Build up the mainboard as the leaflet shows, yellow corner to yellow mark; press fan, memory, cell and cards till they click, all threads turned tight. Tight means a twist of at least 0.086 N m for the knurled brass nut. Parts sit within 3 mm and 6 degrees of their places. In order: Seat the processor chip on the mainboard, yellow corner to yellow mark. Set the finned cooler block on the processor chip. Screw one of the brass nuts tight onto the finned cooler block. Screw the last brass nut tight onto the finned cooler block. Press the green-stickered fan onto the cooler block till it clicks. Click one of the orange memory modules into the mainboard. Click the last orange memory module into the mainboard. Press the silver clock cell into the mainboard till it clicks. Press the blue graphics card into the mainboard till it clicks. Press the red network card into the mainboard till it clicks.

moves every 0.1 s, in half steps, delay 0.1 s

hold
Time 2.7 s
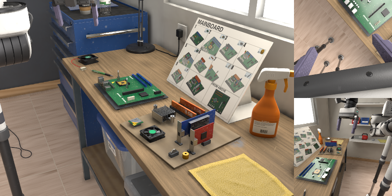C526 R443563520502596529600499494110e361534535

Re505510507
Re516524519
hold
hold
Re505506503
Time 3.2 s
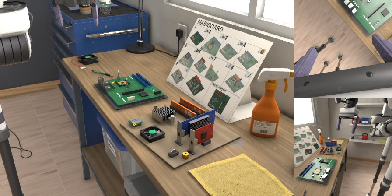C526 R443563520503596529600499494110e363537538

hold
hold
hold
hold
B498496504
B495489511
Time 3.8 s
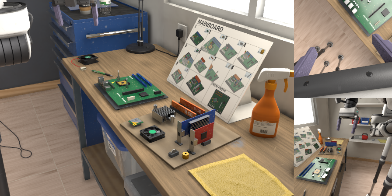C526 R443563520502596529600499494110e363538538

B491481519
B487473526
B484467533
B482462538
B481459541
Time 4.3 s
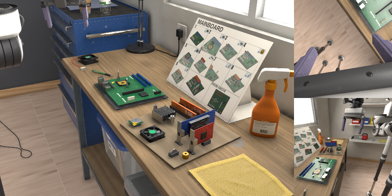C526 R434563515500596529600499503110e354538528

B481459541
B481460539
B483464536
B485469532
B488475525
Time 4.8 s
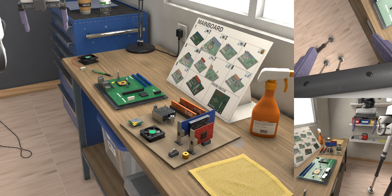C526 R419563505496596529599499517110e339538506

B492483517
B496492508
hold
hold
hold
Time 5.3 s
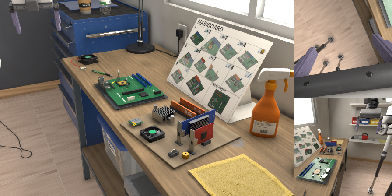C526 R416563501495596529598499521110e334538497

hold
hold
hold
R515510495500498500460e505474493
R533522490502496500460e514450489
R548536485502494502460e535444504
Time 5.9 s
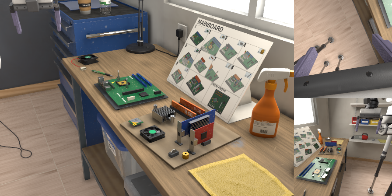C526 R417564501495596529598499522110e334536497

R560544483502492502500e558458528
R572552481502490500460e583476552
R582558479502488500460e604490568
R587562476502488502472e626506576
R589566474502486502500e634506565
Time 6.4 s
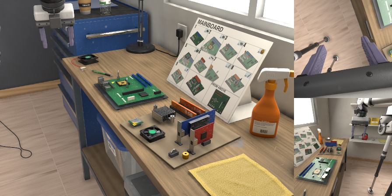C526 R430574497491595530596500528070e351526506

R589568474504486501500
R589566474504486501500
R589566475504486501500e639526535
R589568475504484501500e638542530
R587570474502486502500
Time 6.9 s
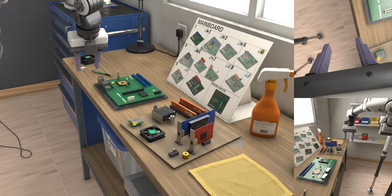C526 R455593490485594532591500542049e387528518

R587570474502486502500
R583568475504488499500
R579568477504488499500
R573564478502490502500e596524478
R565562480502490502500e585522476
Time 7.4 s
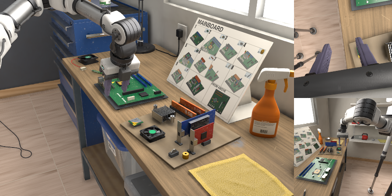C526 R477611484480592532585500553049e418538519

R554552484502492500500e565522480
R541544488e545528488
R523528494500498500500e525518493
hold
hold
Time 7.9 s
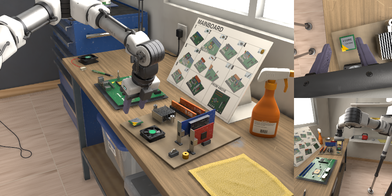C526 R490623480477592532582500558049e434544514

hold
hold
hold
R500510502
R499520506
R499530508500500498500
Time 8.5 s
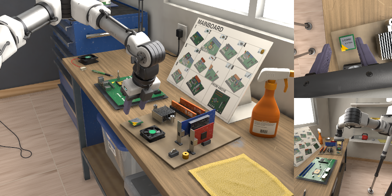C526 R490624480477592532581500558049e435544514

R500532510
R499536508
R501534506
R501526504
R500514502
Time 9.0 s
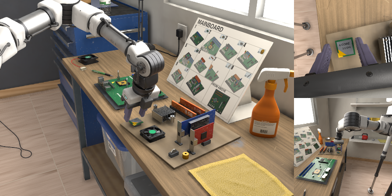C526 R490632482478592532581500558049e435549515

R500506500
hold
hold
hold
R500500500502500500485
hold
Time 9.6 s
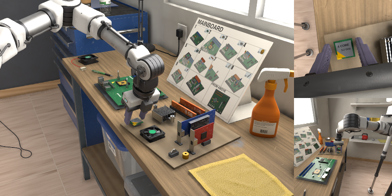C526 R490634483478592532581500558049e435550515

hold
hold
hold
hold
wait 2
R494488513498508500500e483482505
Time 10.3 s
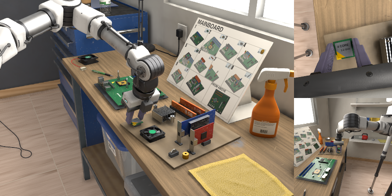C526 R490634483478592533581499558037e435550515

R489474530496518501500
R483466552496526501500
R478464567498534500500
R470466583498542500500e413464522
R468466593498548502500e406460517
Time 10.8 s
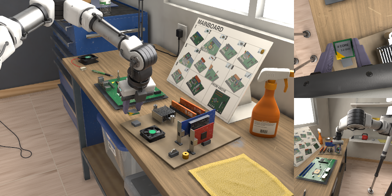C526 R487628492483592534590500543037e425545518

R468470601500552502500e395464515
R467474606502556502500e390472510
R467476610502560502500e384496509
R469478609502562502500e377518508
R473484609502564500500
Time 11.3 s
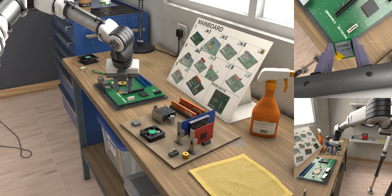C526 R478621518499592539600502497037e398537522

R475490608502564500500
R477498606502564500500
R482504601502564500500
R490512591500560498500e446528494
R496520580500556498500e465534498
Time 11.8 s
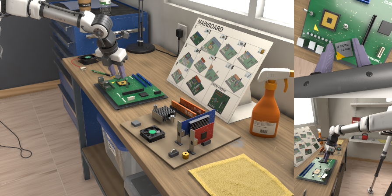C526 R472619546520591535583503444037e373543521

R506532564500552498500e487542505
R513542548498546498500
R522546529498538498500
R521544516498530498500
R513528506500518500500
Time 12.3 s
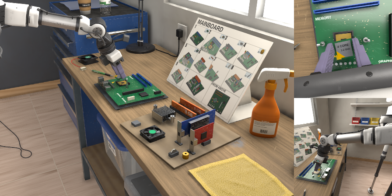C526 R474627561534591522552501415037e370554522

hold
hold
hold
R500504502500500498500
R502508502
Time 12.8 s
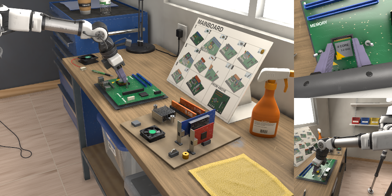C526 R476630562536592519545501411037e371558523

R502510502
R502508502
R500508500
R500506500
hold
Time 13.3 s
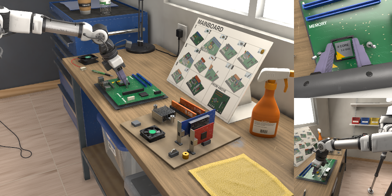C526 R476632563536591519545501411037e371560523

R500504500
R500504500500500500500
hold
R500500500
hold
hold
hold
R500500500500500500512
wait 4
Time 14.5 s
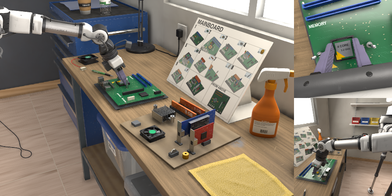C526 R476632563536591519545501411044e371560523

hold
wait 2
R498474502500500498519
R498444502
R498424498502498498500e489462494
R501422494e493456493
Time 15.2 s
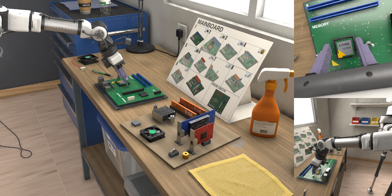C526 R476627563537591519545500411049e370558522

R504426489502498498500e490458492
R507434482502498498500e495464493
R509446474502498498500e495468493
R514454467501498496500e499472494
R517464462501498496500
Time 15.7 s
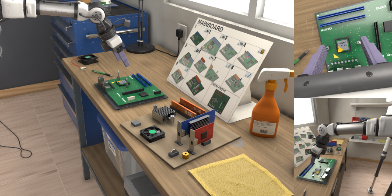C526 R477609559539590521547501412068e368548520

R521470460501498496500
R522478455502496498500
R525484451502496498500e512478498
R527490446501498496500e516480499
R528496444501498496500e516484501
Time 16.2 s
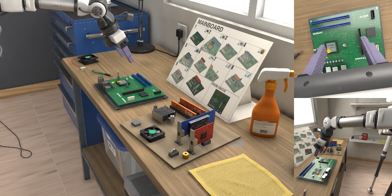C526 R482602548541588524549501413068e369542520

R528500442501496496500e521488502
R530504440501496496500e525492504
R531508437501498496500e531494504
R531512437504498497500e534494506
R531516437504498497500e538498507
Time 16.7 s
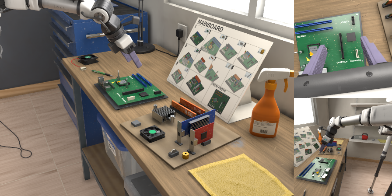C526 R490603532543586526551500414068e375539520

R531518437501496496500e540500507
R531520437501496496500e544500506
R531522437501498496500
R531524437502498498500
R530526440502496498500
